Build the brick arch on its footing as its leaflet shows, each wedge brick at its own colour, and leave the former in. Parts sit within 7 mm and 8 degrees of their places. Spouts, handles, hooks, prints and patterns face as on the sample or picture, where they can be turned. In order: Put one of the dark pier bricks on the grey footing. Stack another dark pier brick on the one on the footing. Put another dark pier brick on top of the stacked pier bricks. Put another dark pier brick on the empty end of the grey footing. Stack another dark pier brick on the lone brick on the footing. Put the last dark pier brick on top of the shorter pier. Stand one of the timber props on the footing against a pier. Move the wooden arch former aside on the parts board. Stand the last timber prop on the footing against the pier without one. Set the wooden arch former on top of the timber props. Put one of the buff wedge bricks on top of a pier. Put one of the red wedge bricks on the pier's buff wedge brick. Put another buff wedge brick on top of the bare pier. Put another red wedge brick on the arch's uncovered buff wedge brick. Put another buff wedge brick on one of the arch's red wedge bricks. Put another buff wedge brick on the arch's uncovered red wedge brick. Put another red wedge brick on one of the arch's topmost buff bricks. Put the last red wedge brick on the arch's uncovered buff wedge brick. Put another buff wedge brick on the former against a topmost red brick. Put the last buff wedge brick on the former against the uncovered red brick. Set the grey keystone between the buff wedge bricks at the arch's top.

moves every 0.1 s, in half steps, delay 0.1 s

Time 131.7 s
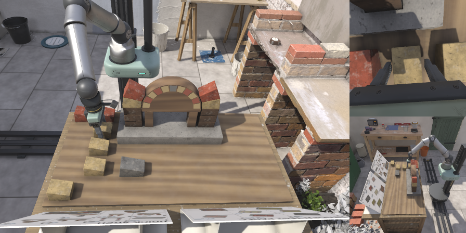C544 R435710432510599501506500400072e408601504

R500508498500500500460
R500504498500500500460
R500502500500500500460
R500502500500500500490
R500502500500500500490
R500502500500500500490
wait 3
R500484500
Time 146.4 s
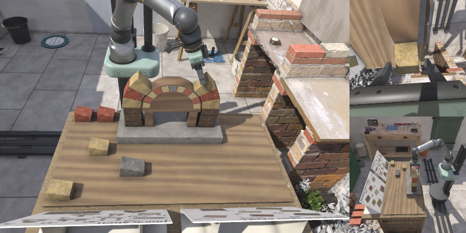C544 R533634445535594502495500600072e460586518

R395448511
R387462511
R381474512
R381484512500500502500
R381490512
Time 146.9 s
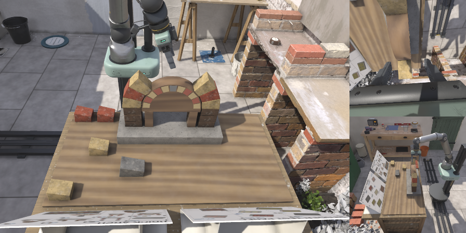C544 R501625448534594501495500600072e445575531

R379494512
R379500512502500502500
R381510514
R383524512500500504500
R387538511
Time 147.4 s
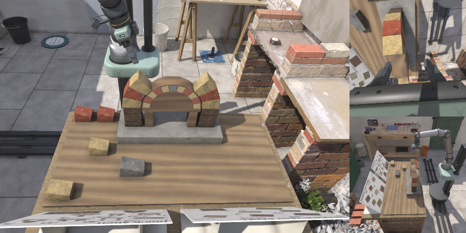C544 R467627452533594502495500600072e436570541

R397556510
R406574509
R418588508500500502500
R430600507
R442606506500500504500e476510478
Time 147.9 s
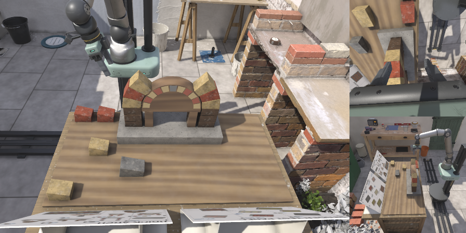C544 R443648455532595502495500600072e430570541

R450610505
R456612504
R460614506
R466614505
R474612505500500502500
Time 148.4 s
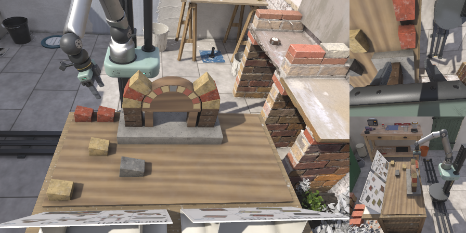C544 R431680456531595502495500600072e423576531

R484594504
R494564503
R500534502
R502512500
R502502500
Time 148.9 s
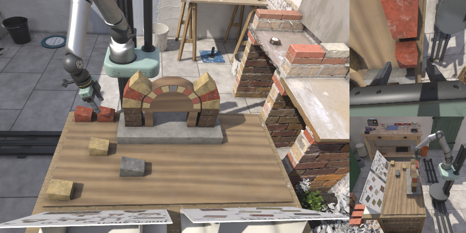C544 R429696457530595502495499600072e420580523

hold
hold
R508524499
R516548496498500498500
R520556498
R518552502
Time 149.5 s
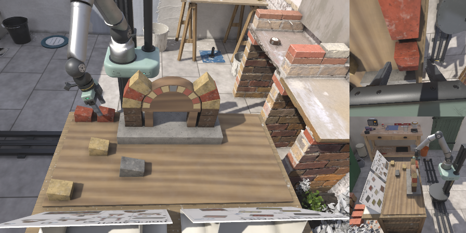C544 R431702456531595502495500600072e420584519

R514540501
R508528499
R504514502
R502508502500498500460
R502504500500500500460
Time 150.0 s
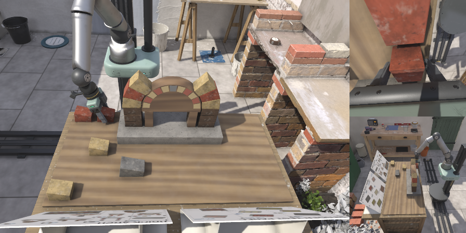C544 R434711457531595501494500600072e419587515

R502502498500500500460
R500502500500500500490
R500502500500500500490
R500502500500500500490
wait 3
R502482500
R502458500
R504420498500500504500
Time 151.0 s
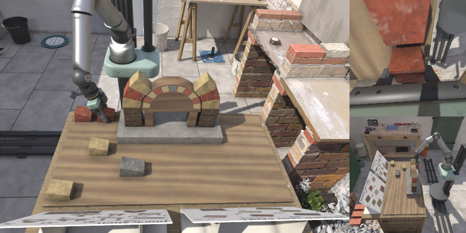C544 R434709457531595502494500600056e420585517

R508390497501500508500e528454560
R514374497499500514500e537454569
R514374495498500520500
R516374494498500524500
R514374495499500526500
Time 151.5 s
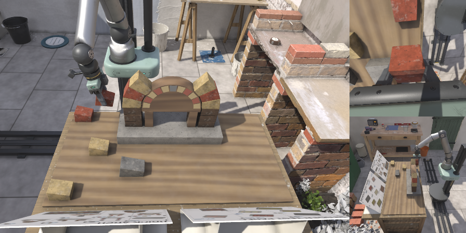C544 R437678456518598501494500600056e431573535

R515374492499500526500
R517374492499500526500
R523376492499500528500
R531378491499500528500
R545386487499500526500
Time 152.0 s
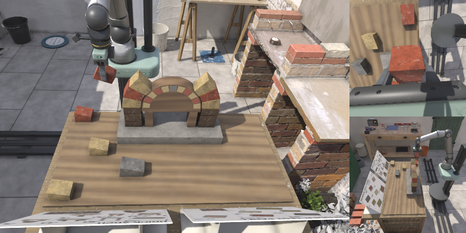C544 R443643454492600500494500600056e438570543

R559396484499500526500
R580422478499500526500
R602452474499500526500
R614474471499500528500
R614486471499500526500
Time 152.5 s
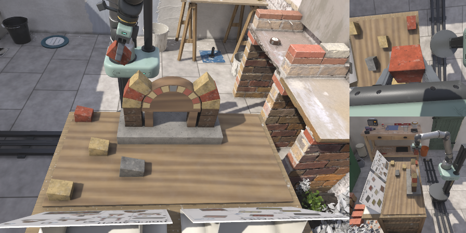C544 R464621448467594499495500600056e451576530

R610498473498500524500
R596512474498500522500
R559544482497498514500
R519570492499498508500
R498558500e492496499
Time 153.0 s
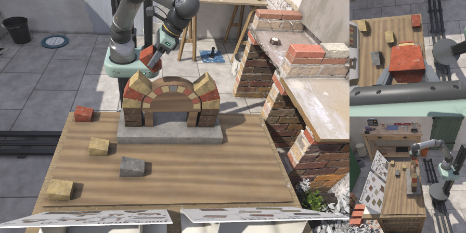C544 R488628442449586497494500600056e467588518

R498536500e488496499
R496514500
hold
hold
R496514500500502500500
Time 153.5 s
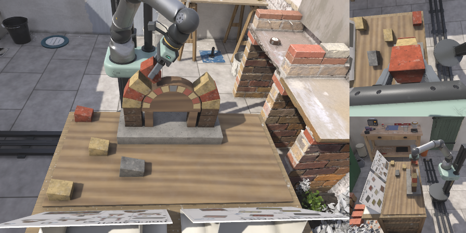C544 R487635442449586497494500600056e466588518

R494528501
R494528501
R496520500
R496512500
R498508500
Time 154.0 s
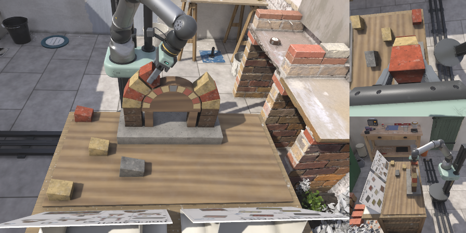C544 R486641442449586497495500600056e465588518

hold
hold
R500500500500500500516
hold
hold
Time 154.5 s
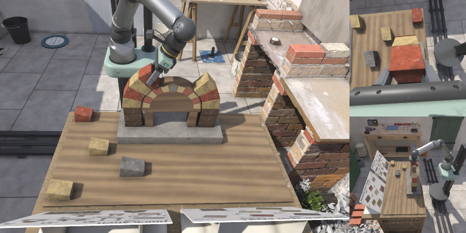C544 R486642442449586498495500600072e465588518

hold
R500498500
R500484500
R500462500
R498428500
R492402501500500498500
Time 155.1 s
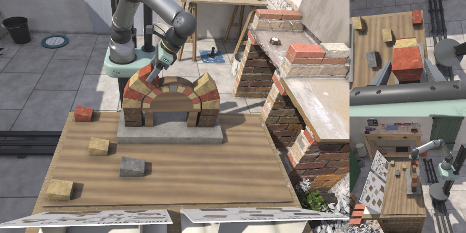C544 R485633442449586497495500600072e465587519

R468398505499500494500
R439408508501500490500
R411428513501500486500
R399450514500500484500
R391468517502500484500
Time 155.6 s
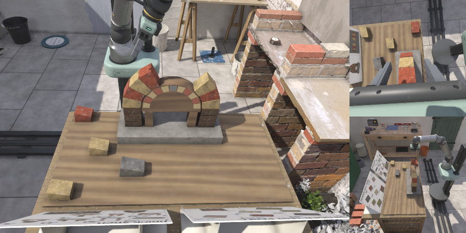C544 R467611445459591498495500600072e454580525

R387482515502500484500
R385490516500500482500
R385496516500500482500
R385506516500500482500
R387518515500500482500
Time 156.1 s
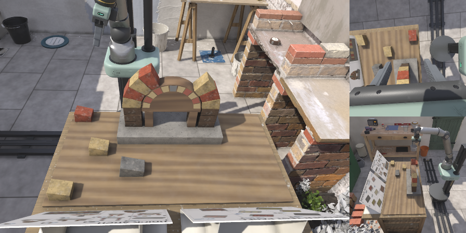C544 R435609449475597498495500600072e439572538

R393536515500500484500
R401554512502500484500
R413572511502500482500
R425588512500500482500
R441600510500500484500
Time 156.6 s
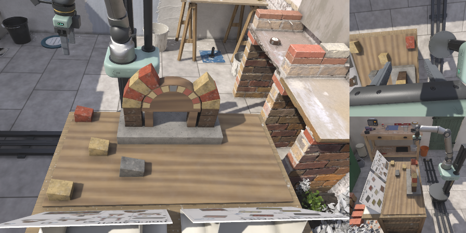C544 R409626453492600499495500600072e430570542

R454608507500500484500e471506491
R466612505500500482500
R472616505500500482500
R484618504500500482500
R492618503502500482500
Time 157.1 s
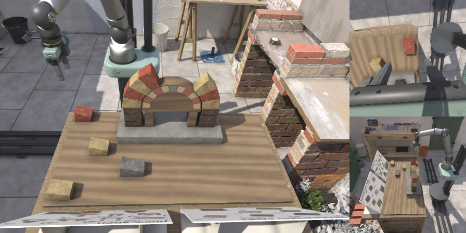C544 R400658454509600500495500600072e423573536

R498618504500500484500
R506618503501500486500
R510614503501500490500
R514606501
R514578501500500498500
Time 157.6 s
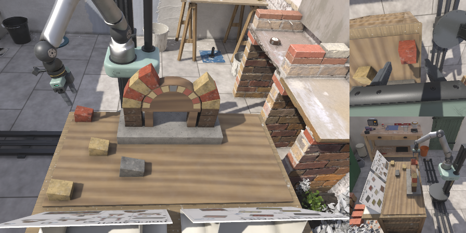C544 R402690455520598501494500600072e416581524

R510548501
R504522502
R500506500
hold
hold
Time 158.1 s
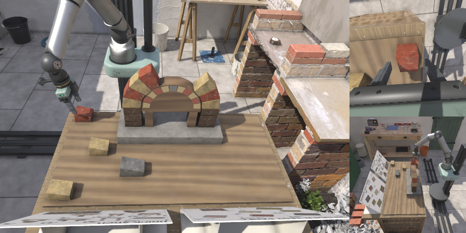C544 R403697455521598501495500600072e414583521

R506522499
R510544501e488514485
R510552499
R508548501498502500500
R510536501
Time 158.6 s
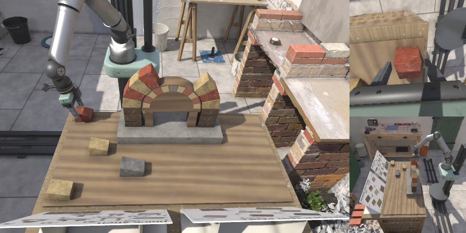C544 R405707455521598501495500600072e412587517

R506524501500500500500
R502514500
R500508500500500500460
R502504500500500500460
R502502500500500500460
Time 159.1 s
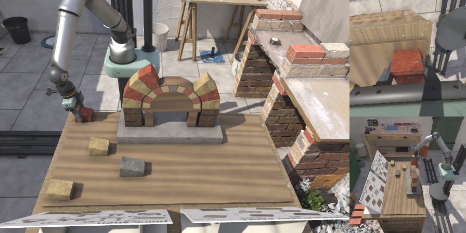C544 R406711455521598501495500600056e412589515

R502502500500500500490
R502502500500500500490
R502502500500500500490
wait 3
R502486500
R504464502
R518436516498494500500
R535418533496486498500
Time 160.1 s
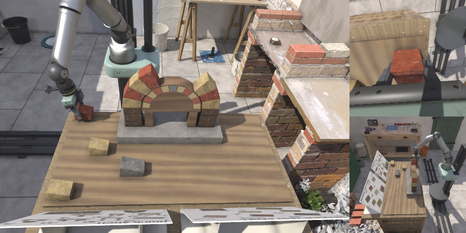C544 R408703457521598501493501600056e415584520

R557420551493472495500
R572432561491458493500
R580438556487444491500
R585438548485436489500
R588436535483434490500
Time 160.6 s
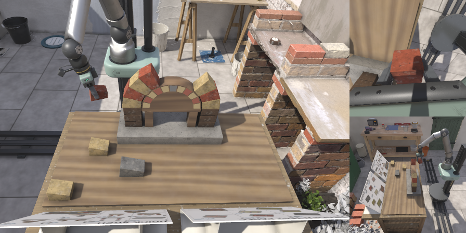C544 R427684471527596500452513587056e424572541

R591434525481432488500
R594434515481432488500
R593436509479434488500
R595434503477434488500
R594432499475434488500
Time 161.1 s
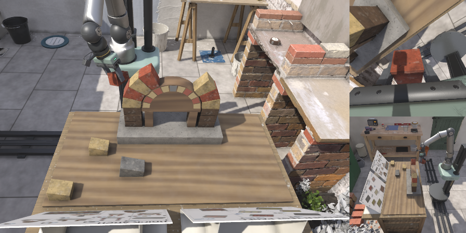C544 R453667475535593501413533537056e432567553

R594434495475436488500
R594434493475438488500
R593434489473438489500
R593434487471438489500
R593436485471438487500
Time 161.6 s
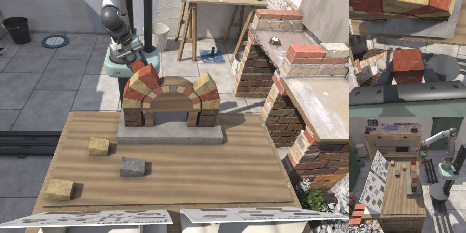C544 R479648473544590502414542471056e436567556

R591436481469438487500
R590436475467440487500
R590436471467442489500
R587438463465442489500e492516442
R586440457465442487500e493522430
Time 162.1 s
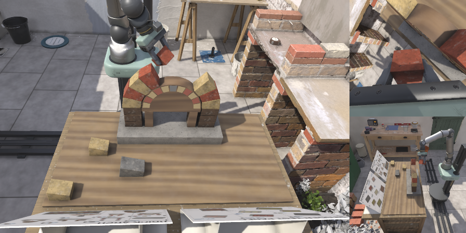C544 R505631466552586502452531418056e436569545

R581444446465442487500
R580452438463444488500
R579470430467454489500
R579494430473464491500
R563532447483478494500
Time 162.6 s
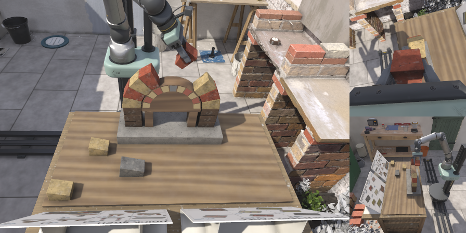C544 R527622448559581503500504400056e440581520

R539556470492490497500
R517546488496496498500
R506530495
R500512500
R498504502
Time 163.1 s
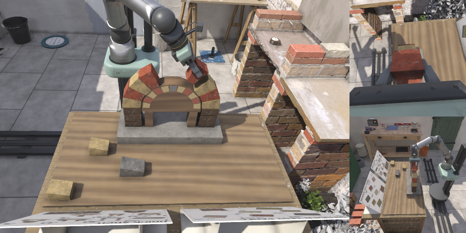C544 R533632444560580503505500400056e443586514

hold
hold
R502512500
R504526502500502498500
R506528501
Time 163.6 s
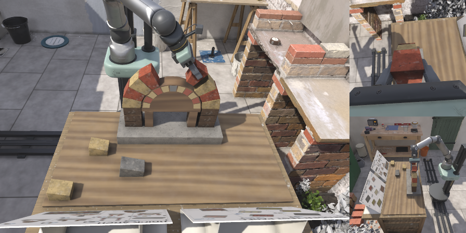C544 R534636444560580503505500400056e442586514

R504520502
R502514502
R500508500
hold
hold
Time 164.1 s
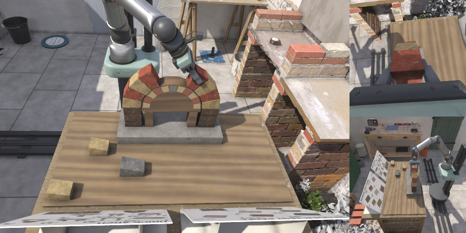C544 R535639444560580502504500400056e442587513

hold
R500500500500500500516
hold
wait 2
R498498500
R492482501
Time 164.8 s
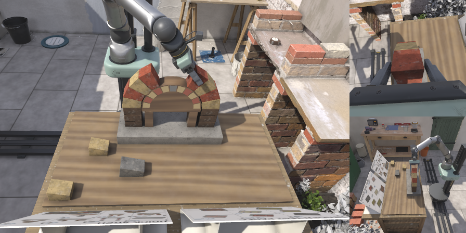C544 R535639444560580502504500400072e442587513

R482462500
R459438496
R433422495502504502500
R408426489503512508500
R394442484503518512500
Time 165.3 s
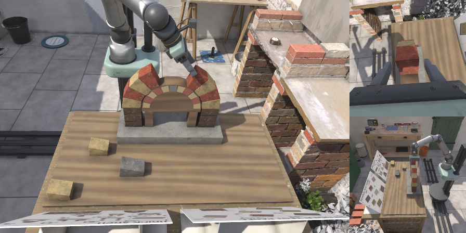C544 R523624443560580501502500400072e437582519

R385460471505526514500
R381474458505532514519
R382484447503536514500
R384490443501536514500
R385496439501536514500
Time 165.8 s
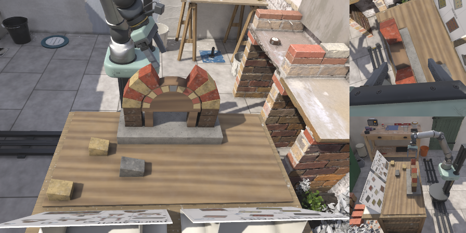C544 R490616433548587489473503404091e432579523

R385502433501536512500
R387508433499536510500
R389516433497538510500
R395530432497538510500
R399544432495538509500
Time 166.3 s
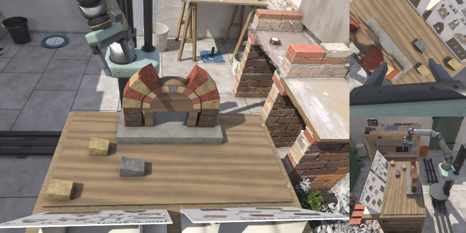C544 R459618414531591474441498420091e427585516

R405560435493538507500
R413574438492538505500
R426588441490538503500
R436596444488538503500
R447602449488536503500
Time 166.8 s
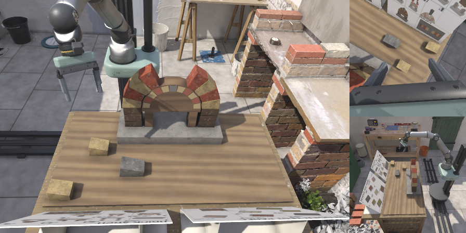C544 R435638397515590460416490447091e424590511

R455608450488536501500
R459610452486536499500
R461610452484536500500
R465610447484532498500
R468610445486528497500
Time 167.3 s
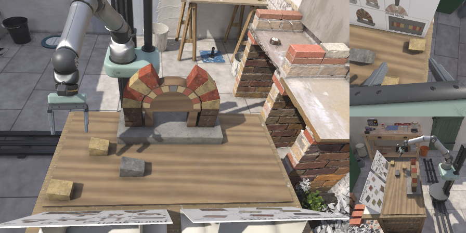C544 R422667383498584446403485480091e426599501

R472606442490522497500
R480598442492512499500
R487574455494506501500
R497546470498502500500
R501522486
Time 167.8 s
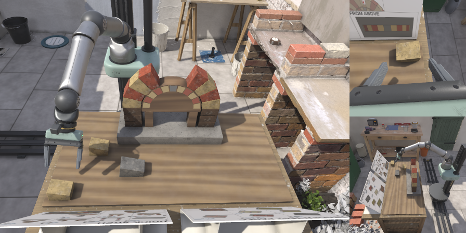C544 R415692369491580441401486495091e427617489

hold
hold
hold
R496524480
R492546463
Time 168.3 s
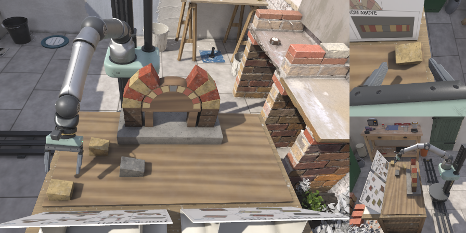C544 R415694367492580441401486495091e427621487

R494560458
R494552462498500500500
R497540470
R498528478
R499514488
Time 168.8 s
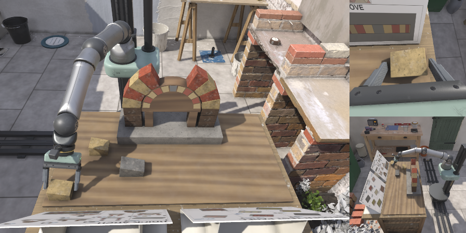C544 R414708358492580441401486495091e426642480

R499508494500500500460
R500502496500500500460
R500502498500500500460
R500504498500500500490
R500504498500500500490
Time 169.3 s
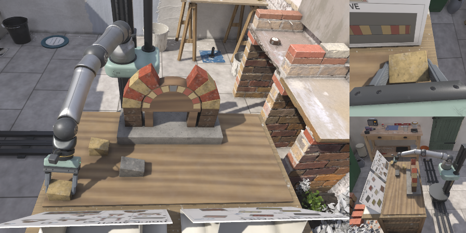C544 R413709356491580441401486495075e426645480

R500504500500500500490
hold
hold
hold
R500486500
R500466502500502500500
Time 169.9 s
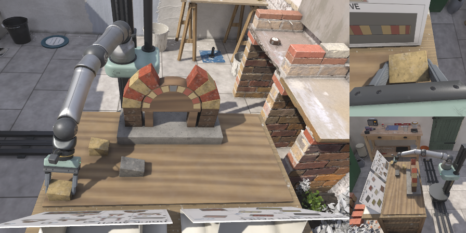C544 R413709356492580441401486495075e426645480

R502434520500506500500
R505420548502512500500
R506434576504520498500
R508462598504526498500
R507476612504530500500
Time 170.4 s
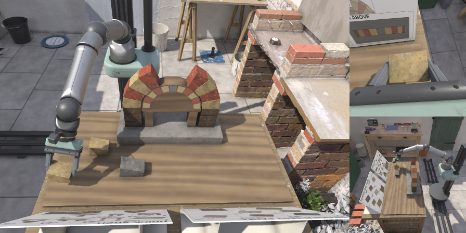C544 R415694372484581444401487509075e432615489

R508478622504530500500
R508484622504530500500
R508486622504532500500
R510490622502532502500
R510492622500532502500
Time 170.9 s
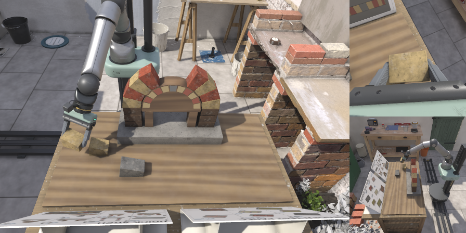C544 R417689405469583453408487537075e451592508

R510498622498532502500
R508506622498532504500
R510520620498530504500
R509532612498528504500
R507548588498520504500
